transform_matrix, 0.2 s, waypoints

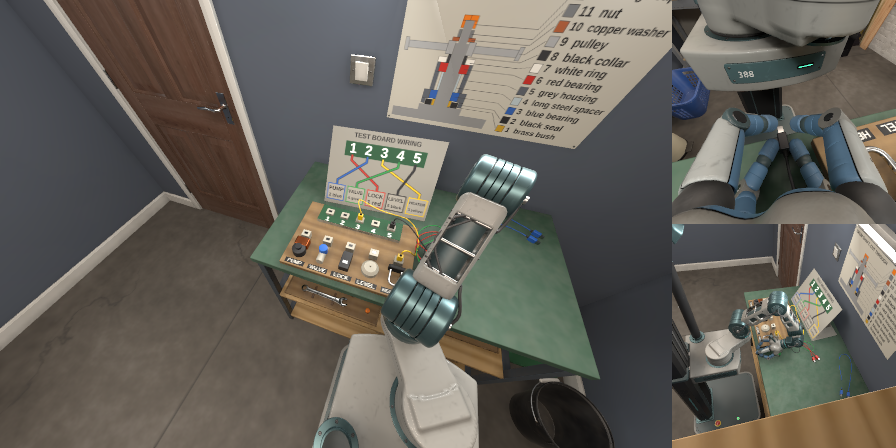R 298 19 30, -82 22 -52, 54 59 -60, 28, tips 0 -24 157, 24 0 156, 0 23 157, -23 0 157. Base. Head 20 52. Camera 11 188 706, 58 21 -79, 33 -94 0
matrix: -0.176 0.541 -0.822 0.298 0.777 0.589 0.222 0.019 0.604 -0.600 -0.524 0.030; gripper: 0.028; thumb: 0.000 -0.024 0.157; index: 0.024 0.000 0.156; middle: 0.000 0.023 0.157; ring: -0.023 0.000 0.157
base: 0.000 0.000 0.000
head: 0.341 0.909

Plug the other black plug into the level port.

matrix: -0.178 0.555 -0.812 0.298 0.782 0.581 0.225 0.020 0.597 -0.596 -0.538 0.030; gripper: 0.025; thumb: 0.000 -0.019 0.157; index: 0.019 0.000 0.157; middle: 0.000 0.025 0.157; ring: -0.025 0.000 0.157
base: 0.000 0.000 0.001
head: 0.334 0.905
